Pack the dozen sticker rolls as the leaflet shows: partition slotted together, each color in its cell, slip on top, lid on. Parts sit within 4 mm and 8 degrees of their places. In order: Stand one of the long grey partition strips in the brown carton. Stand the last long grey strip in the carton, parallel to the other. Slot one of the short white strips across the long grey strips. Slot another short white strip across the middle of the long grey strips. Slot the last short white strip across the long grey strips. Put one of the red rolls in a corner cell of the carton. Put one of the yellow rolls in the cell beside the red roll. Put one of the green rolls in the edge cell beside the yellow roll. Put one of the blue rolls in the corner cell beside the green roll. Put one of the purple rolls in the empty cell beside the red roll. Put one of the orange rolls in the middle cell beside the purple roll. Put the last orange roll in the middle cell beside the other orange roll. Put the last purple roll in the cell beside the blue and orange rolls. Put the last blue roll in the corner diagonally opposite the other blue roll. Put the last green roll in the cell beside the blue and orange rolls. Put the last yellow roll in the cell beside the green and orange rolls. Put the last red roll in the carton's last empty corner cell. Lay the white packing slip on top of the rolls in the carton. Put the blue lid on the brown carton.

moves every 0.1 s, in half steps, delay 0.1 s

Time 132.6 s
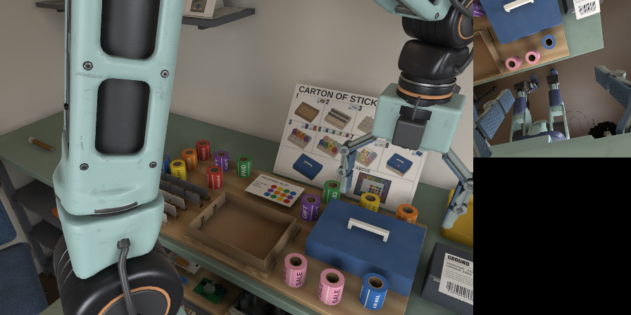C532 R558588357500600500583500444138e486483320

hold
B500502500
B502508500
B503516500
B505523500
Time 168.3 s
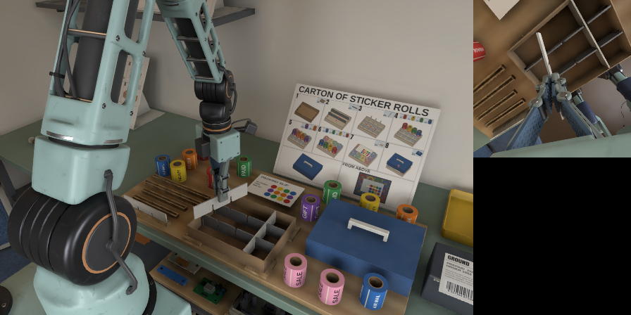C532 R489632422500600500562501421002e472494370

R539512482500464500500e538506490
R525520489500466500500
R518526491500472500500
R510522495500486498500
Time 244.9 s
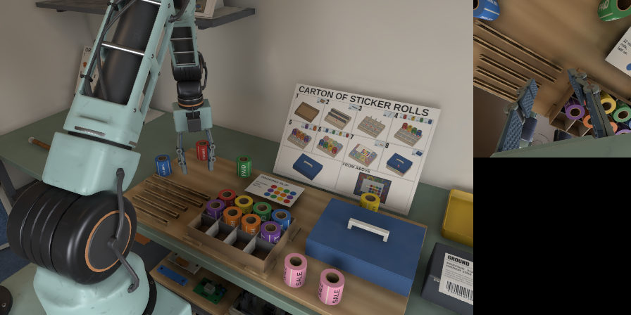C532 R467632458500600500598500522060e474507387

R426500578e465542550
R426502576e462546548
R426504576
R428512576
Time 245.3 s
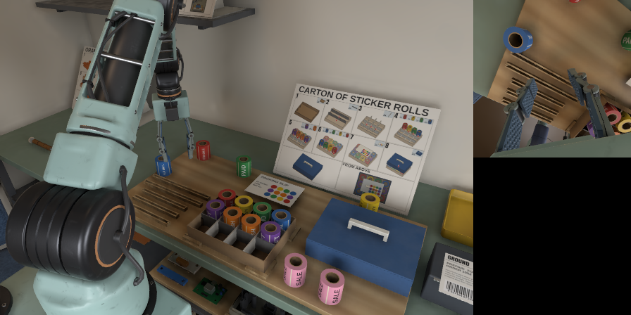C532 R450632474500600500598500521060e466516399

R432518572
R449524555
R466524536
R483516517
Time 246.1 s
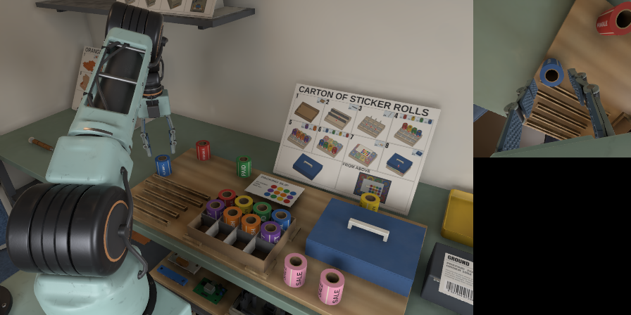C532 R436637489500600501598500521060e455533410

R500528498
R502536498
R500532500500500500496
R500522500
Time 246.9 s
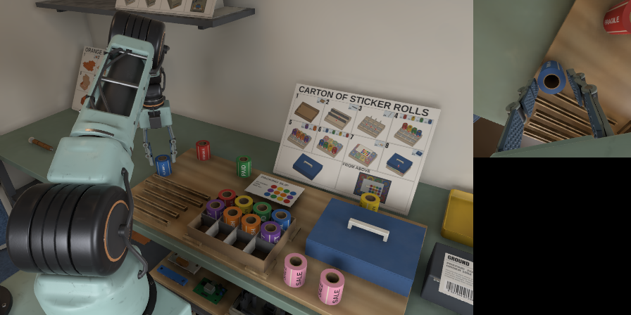C532 R436645489500600501598500521056e455537412

hold
hold
hold
hold
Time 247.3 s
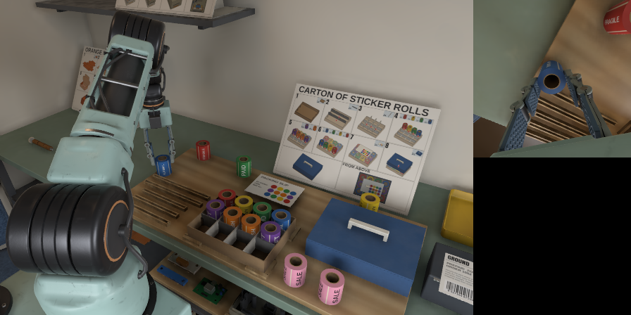C532 R436645489500600500598500521046e455537412

hold
R500478500
R500454500
R502426498
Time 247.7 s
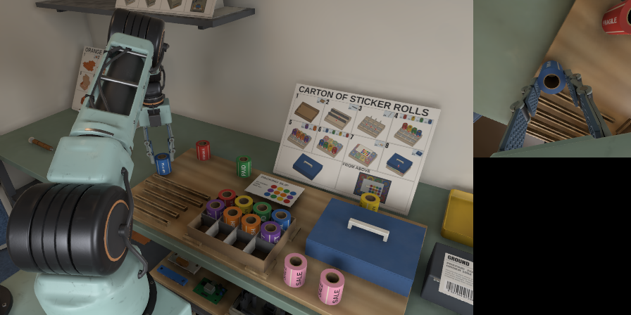C532 R436642489500600501598500521046e455536412

R506410492
R516416467
R531434440
R542462422
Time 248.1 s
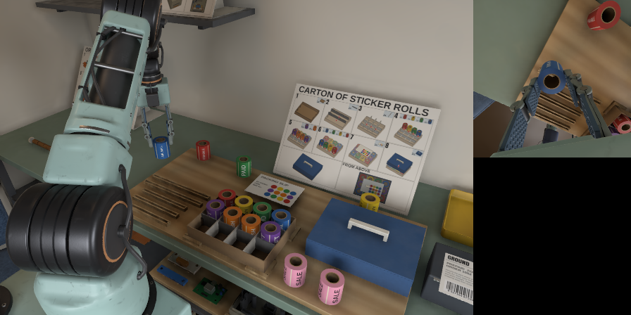C532 R438625484500600501598500522046e457525406

R547484411
R547498407
R549498407
R547498409
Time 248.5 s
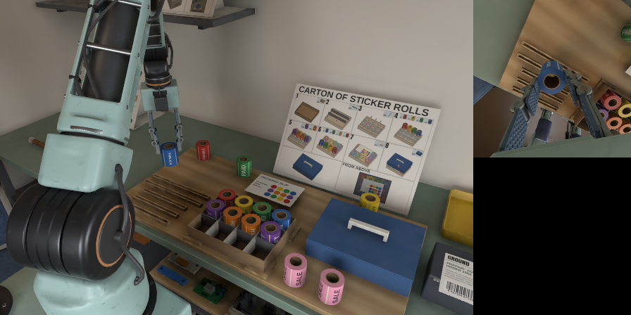C532 R449622465500600502598500522046e463508392

R549500407
R547500407
R547498407
R549498409
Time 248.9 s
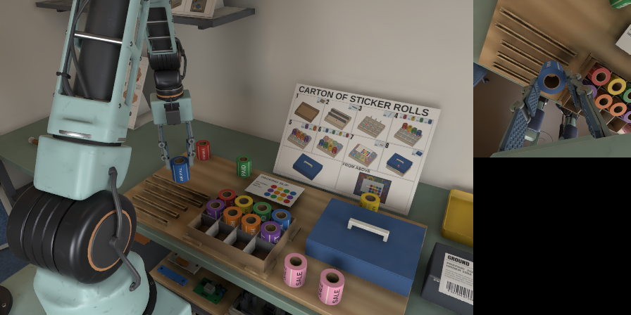C532 R459622445500600502598500522046e467497378

R549500409
R547504409
R545510411
R534522432
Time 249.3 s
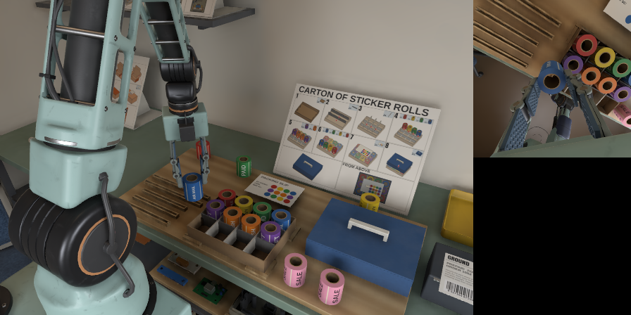C532 R470622425500600501598500522046e468490364

R524530455
R511528479
R504518494
R500508500
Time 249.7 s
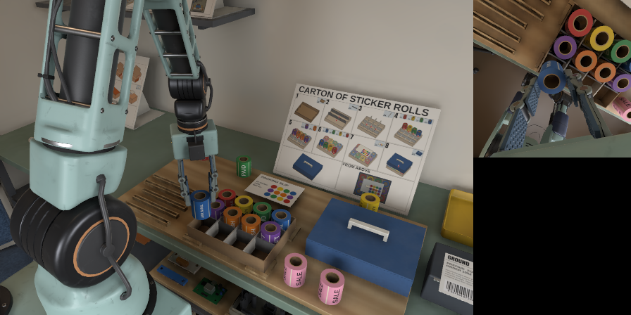C532 R475628416500600501598500521046e470489361

hold
hold
hold
R500516500
R502534500e519514523
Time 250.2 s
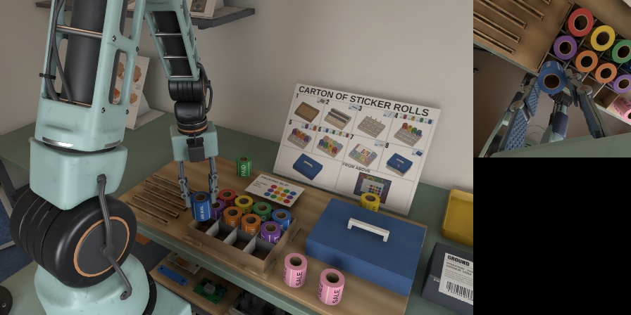C532 R475629416500600501598500521046e470490362

R500544500
R500546498
R500544498
R500540500
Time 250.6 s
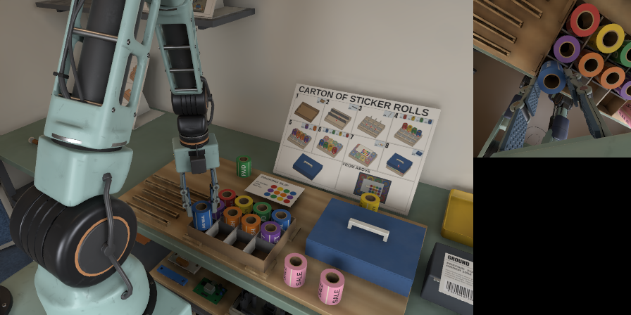C532 R475638416500600500598500521046e474494369

R500530500
R500520500
R500510498
hold
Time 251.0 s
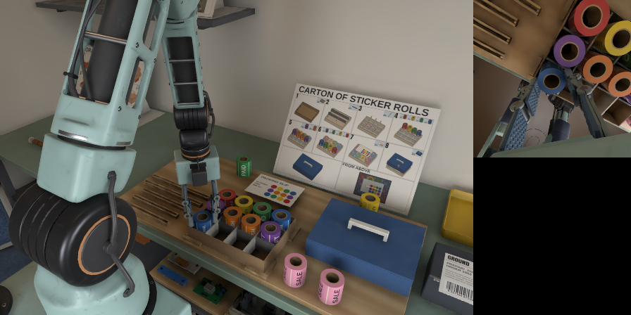C532 R475645416500600501598500521046e475497374

hold
R498502500500500500511
hold
hold
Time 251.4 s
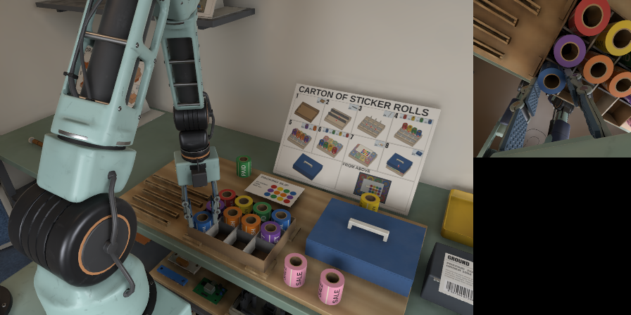C532 R475645416500600501598500521047e475497374

hold
hold
hold
R500480500
R502458502
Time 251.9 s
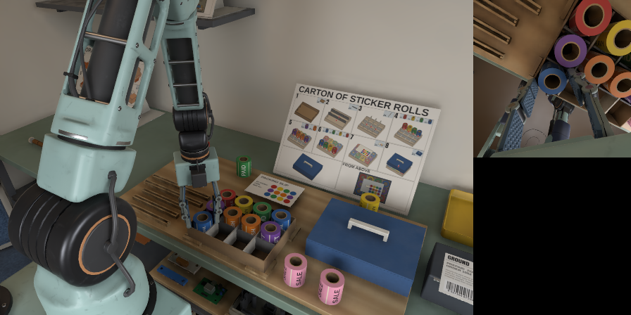C532 R475645416500600501598500521057e475497374

R509444520
R516446543
R526464567
R534484584500500500503
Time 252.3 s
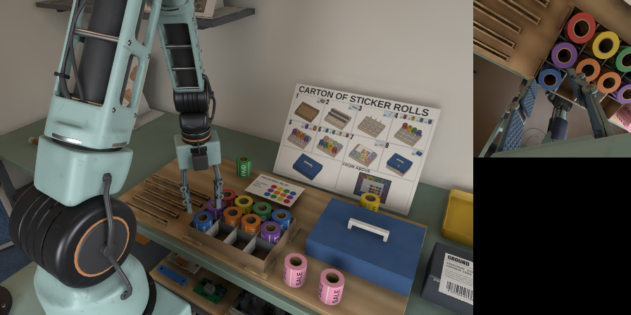C532 R476634420500600501598500521057e474494368

R537498592
R537500592500500500500
R537500592
R537500592
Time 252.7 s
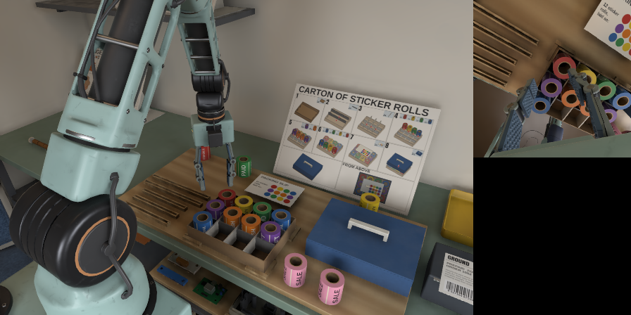C532 R484632440500600500598500522060e479501377

R535500592
R535500592
R537502592
R537504592
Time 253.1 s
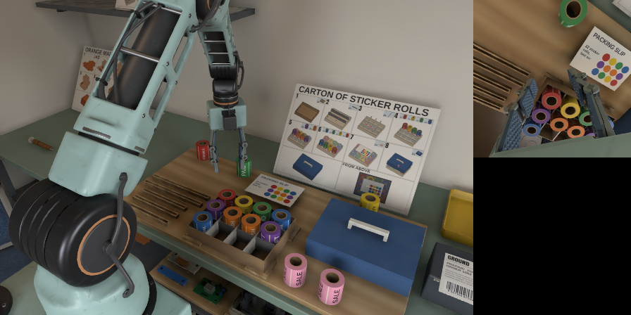C532 R492632460499600500598501521060e484512388

R535512590
R532518584502502500500
R526524567
R518522545
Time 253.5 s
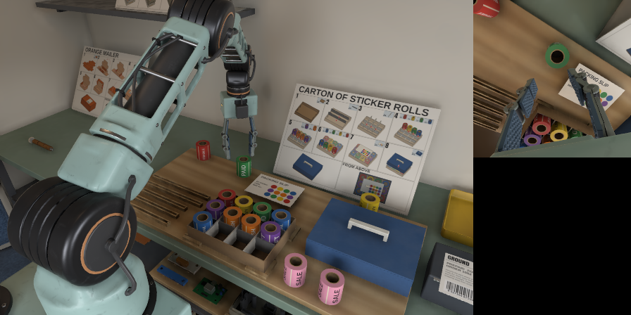C532 R498634478499600500598501521060e486530401

R509512524
R502504508
hold
hold
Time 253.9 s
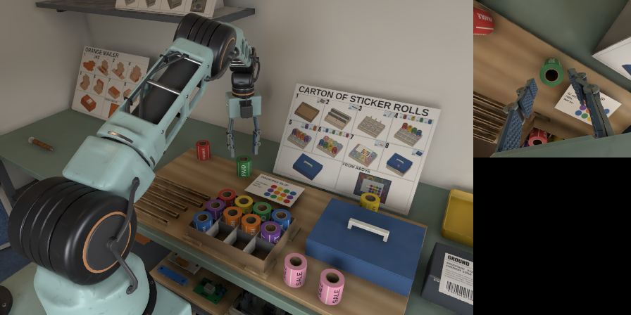C532 R501637486499600500598501521060e486538405

R500514498502498498500
R500528498
R500534500
R500532500500500500496
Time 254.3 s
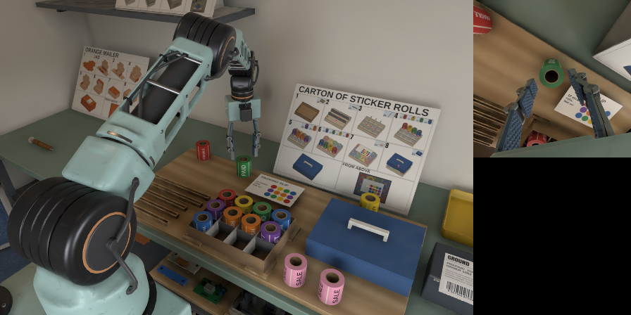C532 R501640486500600501598500522060e486538405

R500524500
R500512500
hold
R500500500
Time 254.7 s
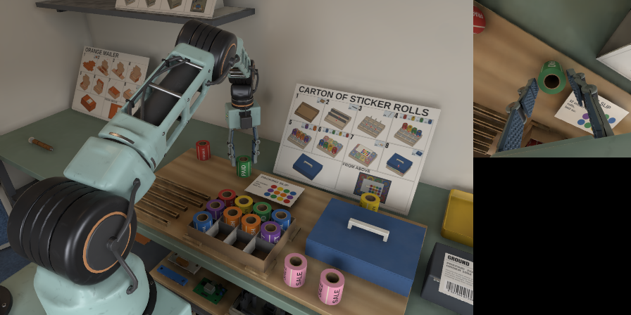C532 R501645486500600501598500522056e486541406

R500500500500500500479
hold
hold
hold
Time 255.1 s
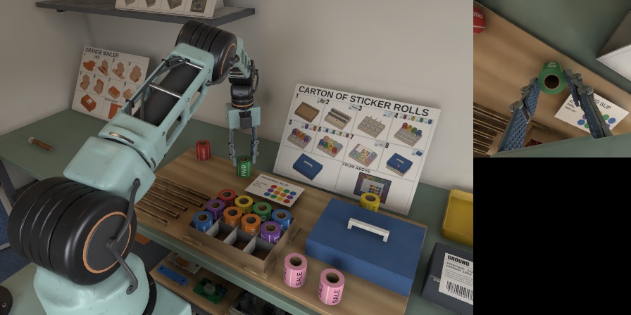C532 R501645486500600501598500522048e486541406

hold
hold
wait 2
R500480500
R500456500
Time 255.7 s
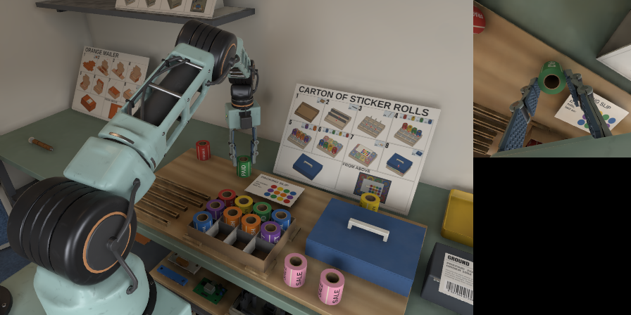C532 R501645486500600501598500522047e486541406

R500426498
R498412492
R492416466
R487432439
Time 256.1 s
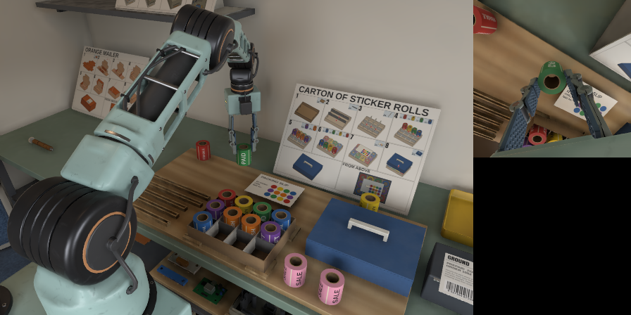C532 R501631485500600502598500522047e485533403

R483460415e505414436
R481482405
R479496401
R479498399
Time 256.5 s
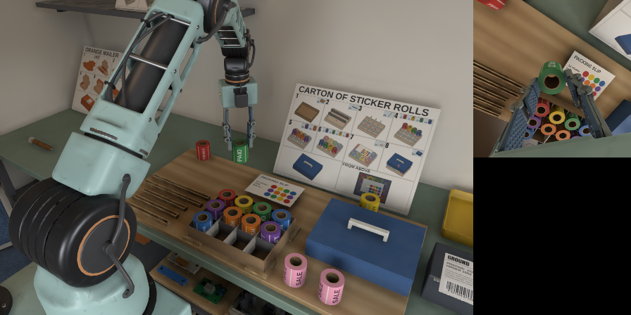C532 R498622468501600502598499522047e485514389

R479500399
R481498399
R481498401
R479500403
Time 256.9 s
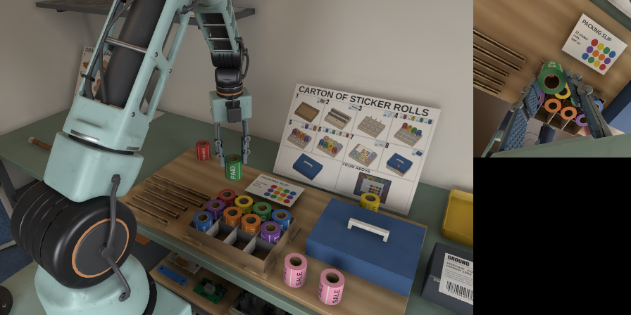C532 R494622446501600502598499522047e482500374

R479500403
R481500401
R481506401496500502500
R481512409
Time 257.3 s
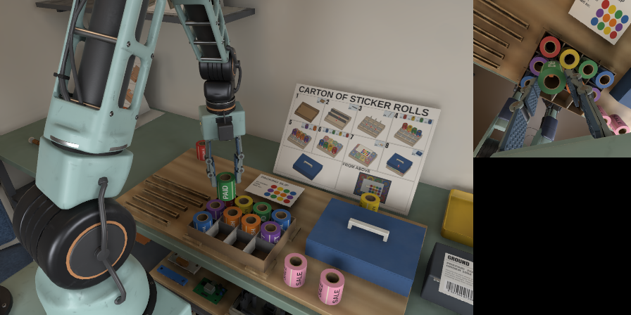C532 R489622424501600502598499522047e476491361

R487522437
R492530464
R497526486
R498516496
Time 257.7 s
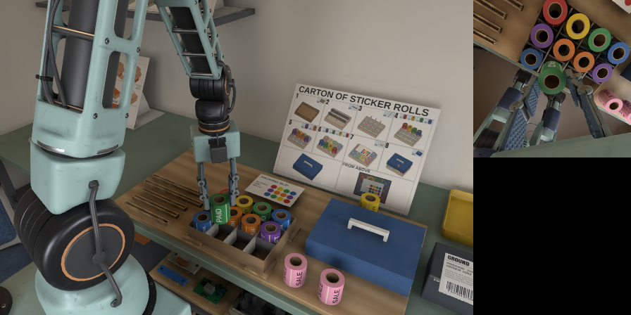C532 R486626409500600501598500522047e473488355

hold
R500502500
hold
hold
R500516500
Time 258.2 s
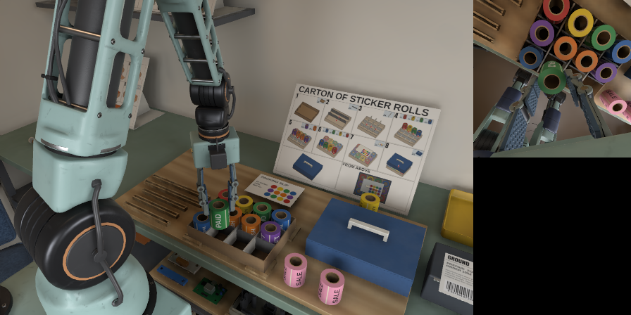C532 R486629409500600500598500522047e474489357

R500534500
R500544502
R500546500
R500546498
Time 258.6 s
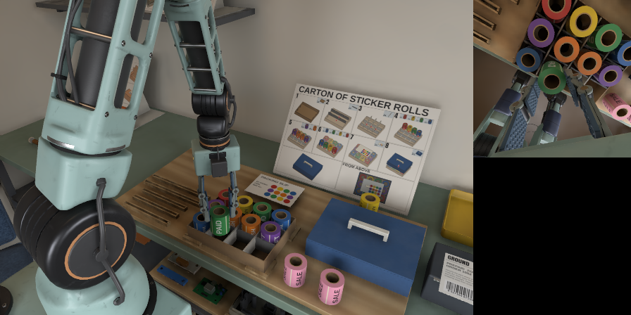C532 R486635409500600500598500522047e477492362

R500540498
R500530498
R500520500
hold
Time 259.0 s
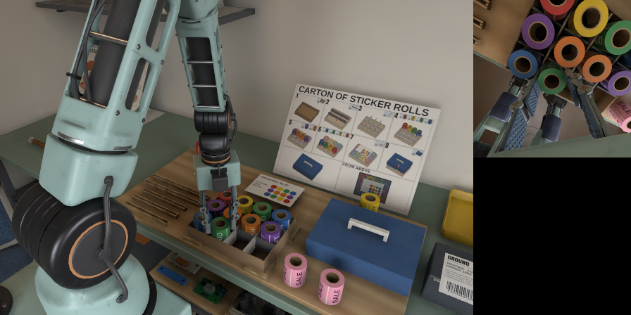C532 R486644409500600500598500522047e480496368

hold
R500502500
hold
R500502500500500500510
hold
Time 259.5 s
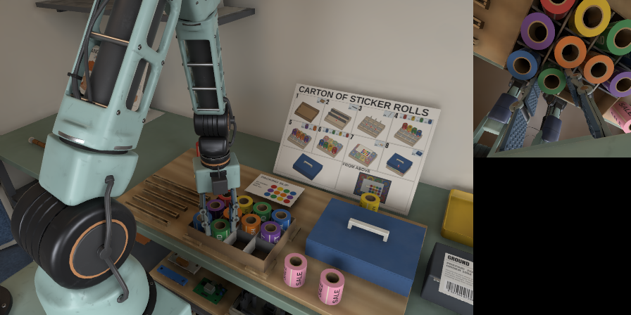C532 R486645409500600500598500521047e480496369

hold
hold
hold
hold
R500480500
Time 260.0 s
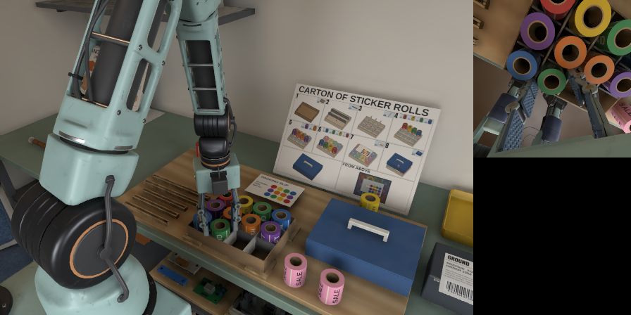C532 R486645409500600500598500521057e480497369

R504458502
R524444507500502500500
R549446511500506500500
R575466518500506500500
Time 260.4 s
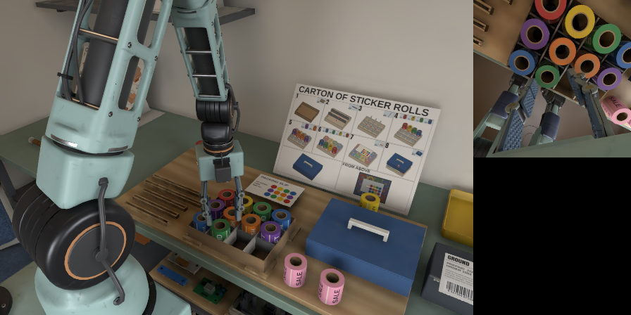C532 R490635410500600501598500520057e479493363

R595486523500504500500
R601498525500504500500
R601500525500506500500
R603498525500506500500
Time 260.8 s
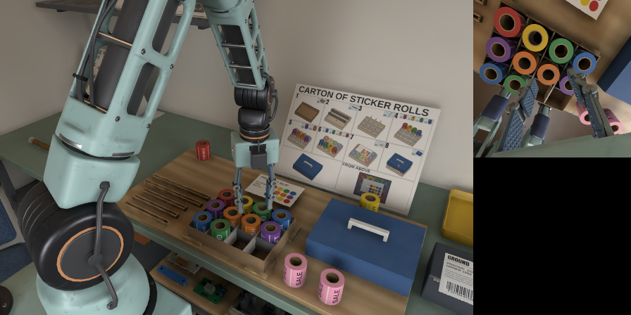C532 R507632414500600501599500517057e486495361

R601500525500504498503
R601500525502504498500
R599500525502506498500
R601498525
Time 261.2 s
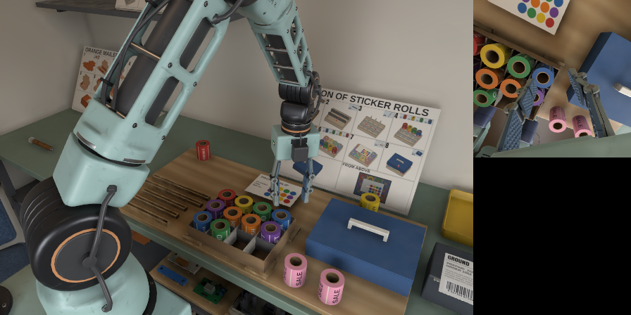C532 R532632421499600501599501513060e497503364

R599500525500504498500
R601500525500506498500
R601500525502506498500
R599502525502504498500
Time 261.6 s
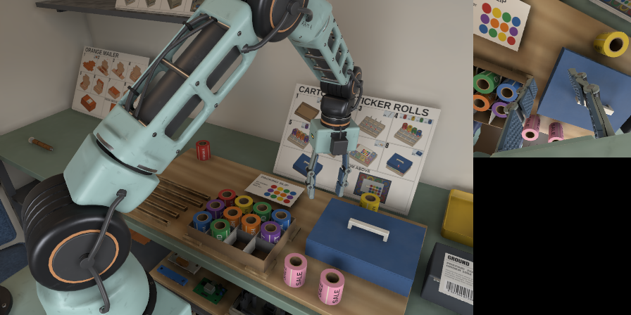C532 R552632426499600500600501509060e508513367

R599504525502504498500
R599510525500504498500
R595518523500504498500
R573524518502504498500
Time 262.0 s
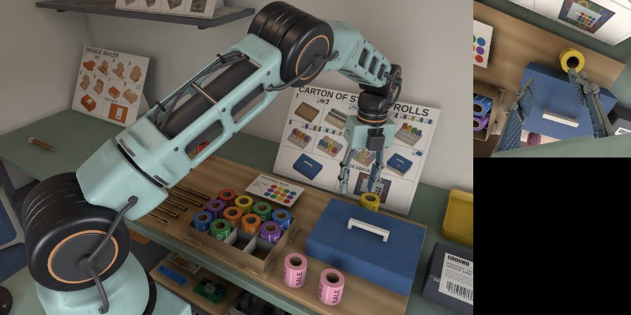C532 R576633432499600500600501506060e518530372

R549524513502504496500
R524512509
hold
hold
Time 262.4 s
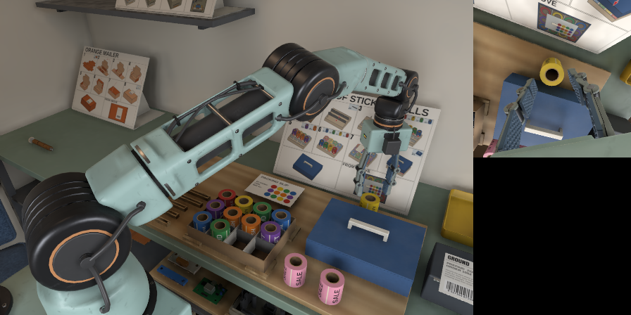C532 R585637434500600501600500504060e522545376

R500500500
R500504500
R500516500500502500500
R500528502
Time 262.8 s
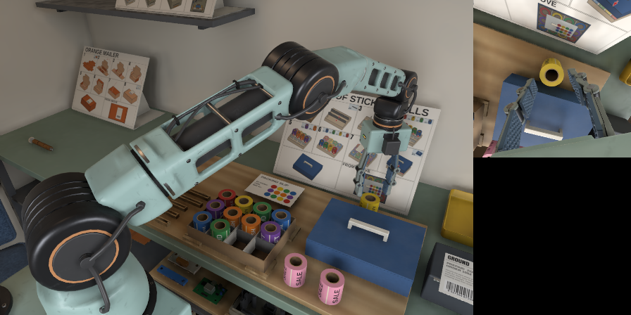C532 R585638434501600501600499504060e522544376

R498536502
R500532500500500498496
R500522500
R500512500
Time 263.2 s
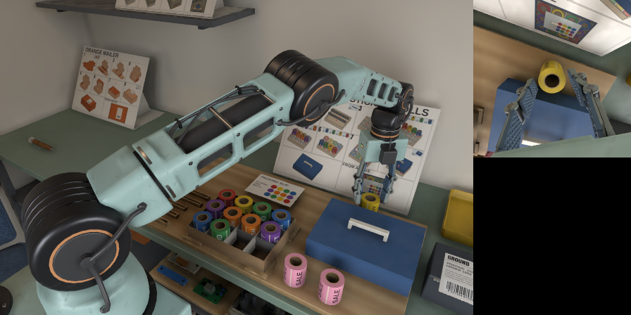C532 R585644434501600501600499503057e523548377

hold
hold
R500500500500500500479
hold
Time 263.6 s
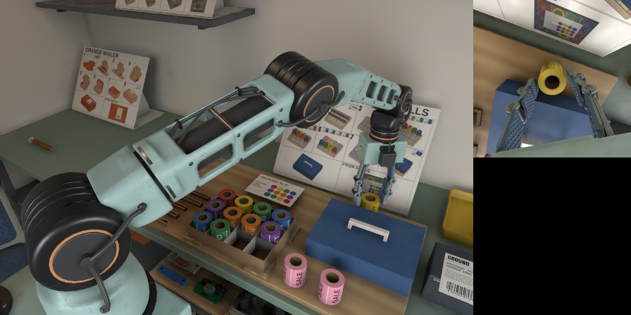C532 R585645434501600501600499503055e523548377

hold
hold
hold
hold
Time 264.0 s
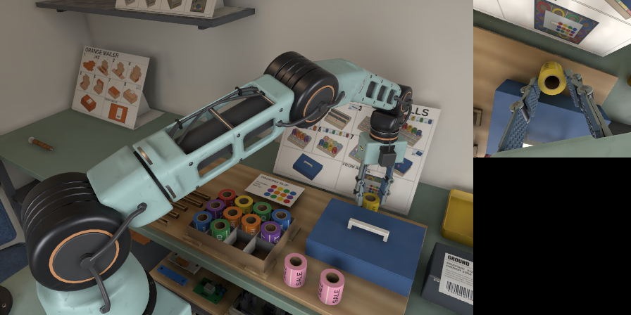C532 R585645434501600501600499503047e523548377

R500478500
R500454500
R500434498
R498426498
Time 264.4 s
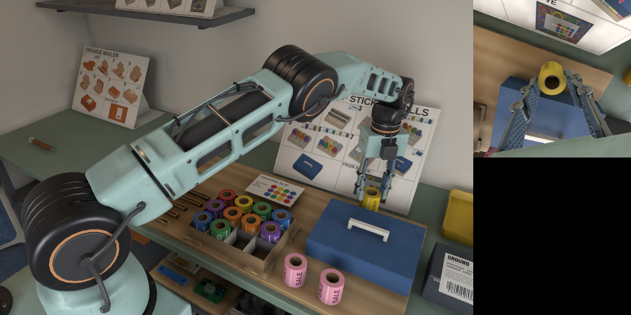C532 R585639434501600501600499503047e522546377

R486420495500498502500
R467424490500494502500
R437448477498494500500e470406464
R408476467498494500500
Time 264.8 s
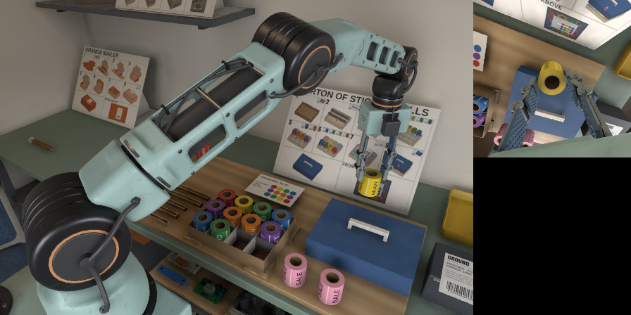C532 R582624433501600501600499505047e519534374

R398494463
R396498461500496504500
R396500461498494504500
R396500461498494502500
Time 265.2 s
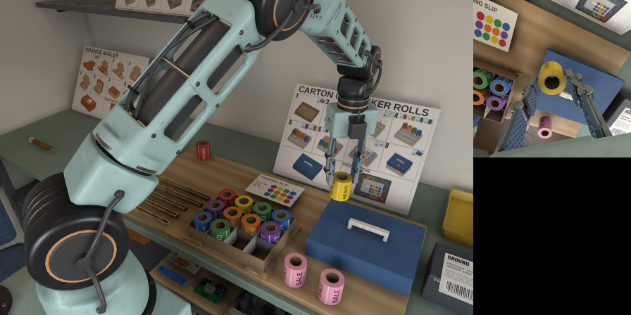C532 R558621424502600501600498509047e509512364

R396500463498494502500
R396500463498494502500
R396500463498494502500
R396500463498494502500
